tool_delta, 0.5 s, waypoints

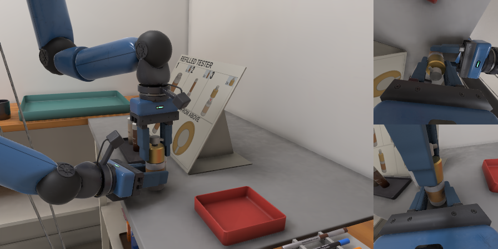R -67 317 666, 70 23 68, 70 0 -72, 42. L -67 263 666, 0 100 0, -85 0 -53, 42. Base. Camera 351, 0 29 96, 100 -2 0

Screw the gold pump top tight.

R500500500500500500490 L500500500500500613495 B500500500
